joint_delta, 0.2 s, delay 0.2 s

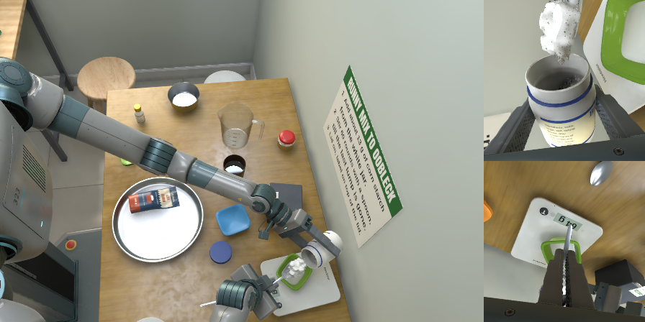R joints 74 54 -94 112 -127 54 -135, 660 -247 136, 48 21 -85, -41 91 0, 5. L joints 45 -7 -38 50 -135 25 71, 847 -182 107, 66 -65 -38, -35 18 -92, 76. Torso joints 747. Base. Camera 470 -450 1237, 14 48 -87, 98 -19 6

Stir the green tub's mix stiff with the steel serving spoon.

R540464485450612567437495 L500500500500500500500490 B500500500
